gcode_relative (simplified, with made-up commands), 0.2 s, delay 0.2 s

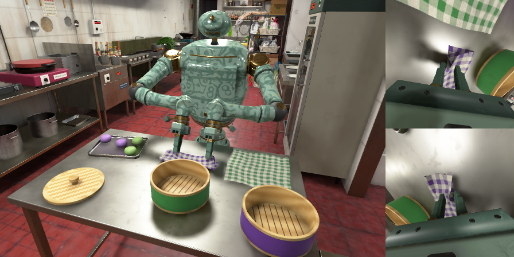R 526 -73 27, 46 -4 -89, -88 7 -46, 22. L 534 78 27, 45 -2 -89, 89 -6 45, 22. Base. Camera 1389 233 554, -88 -24 -42, -26 96 1

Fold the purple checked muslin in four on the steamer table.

T1 G91 G1 X-7.1 Y0.3 Z-0.6 A0.0 B1.0 C0.0 S22.0
T2 G91 G1 X-6.1 Y0.2 Z-0.4 A0.0 B1.0 C-0.5 S22.1
